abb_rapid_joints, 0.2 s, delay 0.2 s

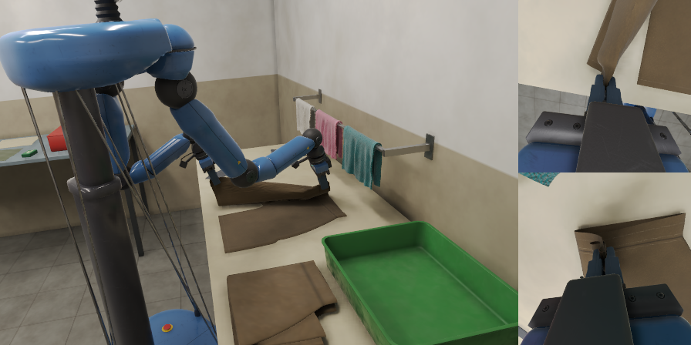R joints 9 26 79 3 -88 27, 651 -292 86, 30 0 -95, -55 -82 -17, 8. L joints -34 -9 131 -5 -104 -3, 372 45 120, 29 -10 -95, -56 -82 -9, 7. Torso joints 677. Base. Camera -504 -1126 702, 65 67 -36, 70 -71 -7
T_ROB_R: MoveAbsJ [8.8,26.0,79.5,2.5,-88.0,26.8], vmax, fine, tool0;
T_ROB_R: g_MoveTo 8.4;
T_ROB_L: MoveAbsJ [-33.6,-8.9,130.7,-4.8,-104.0,-3.5], vmax, fine, tool0;
T_ROB_L: g_MoveTo 6.7;
Set_torso [676.9];
Set_base [0.0,0.0,0.0];

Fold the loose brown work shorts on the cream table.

T_ROB_R: MoveAbsJ [8.6,26.0,79.3,2.3,-87.9,26.9], vmax, fine, tool0;
T_ROB_R: g_MoveTo 4.7;
T_ROB_L: MoveAbsJ [-33.3,-9.0,130.7,-4.6,-104.0,-3.7], vmax, fine, tool0;
T_ROB_L: g_MoveTo 7.7;
Set_base [-0.4,-0.5,0.0];
